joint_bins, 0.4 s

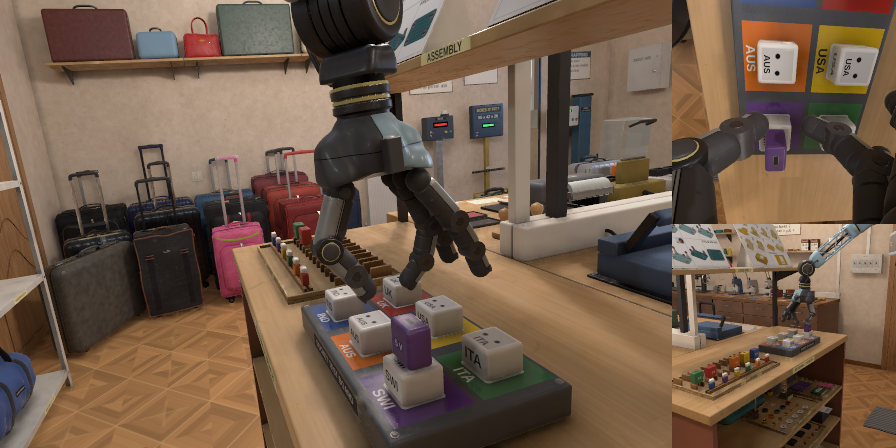R joints 80 81 51 99 91 -47 -144, 548 -448 143, 7 -3 -100, 94 -33 7, 29, tips 0 -26 174, 30 98 175, 0 26 177, -30 99 175. Torso joints 880. Camera 247 -771 304, 58 78 -21, 79 -61 -9

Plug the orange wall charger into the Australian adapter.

102 130 128 138 114 126 171 74 128 127 129 128 139 120 128 129 128 128 138 119 128
